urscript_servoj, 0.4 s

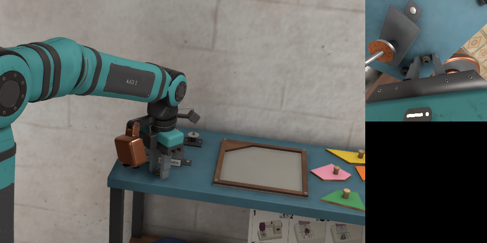R joints 42 -2 115 0 66 -162, 472 -369 12, 0 0 -100, -86 -50 0, 30. Camera -778 -137 787, 87 -20 -45, -18 -98 7
servoj([0.7318, -0.0267, 2.0096, 0.0005, 1.1561, -2.8302])
rq_move(184)

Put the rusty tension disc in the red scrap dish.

servoj([0.7322, -0.0380, 1.9757, 0.0005, 1.2025, -2.8305])
